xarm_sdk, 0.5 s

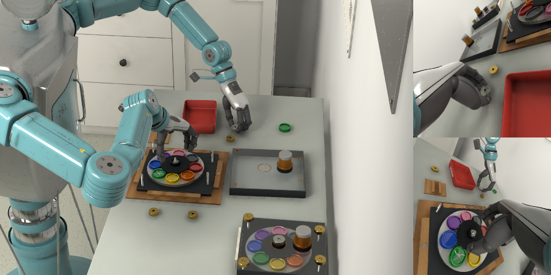R 427 3 76, 0 0 -100, 71 70 0, 70, tips 15 4 124, 23 90 125, 6 90 125. L 568 241 14, 1 0 -100, -70 71 0, 21, tips 16 -32 122, 23 -69 125, 6 -66 124. Base. Camera 690 -1465 1150, -10 82 -57, 99 12 -1
right.set_servo_cartesian([426.6, 2.8, 76.2, 180.0, 0.1, 134.5])
right.set_gripper_position(624)
right.move_thumb(15.0, 4.3, 124.3)
right.move_index(23.5, 89.7, 125.3)
right.move_middle(6.4, 89.7, 125.1)
left.set_servo_cartesian([567.8, 241.3, 13.9, -180.0, 0.4, -135.2])
left.set_gripper_position(184)
left.move_thumb(15.8, -31.7, 122.4)
left.move_index(23.0, -68.7, 124.6)
left.move_middle(6.0, -66.3, 123.5)
base.move(0.0, 0.0, 0.0)

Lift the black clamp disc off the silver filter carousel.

right.set_gripper_position(619)
right.move_thumb(15.1, 4.2, 124.3)
right.move_middle(6.4, 89.2, 125.1)
left.set_servo_cartesian([567.7, 241.4, 13.5, -180.0, 0.4, -135.2])
left.set_gripper_position(335)
left.move_thumb(15.9, -19.6, 123.8)
left.move_index(23.4, -72.2, 124.8)
left.move_middle(6.0, -72.4, 124.9)
base.move(-0.1, 0.0, 0.0)
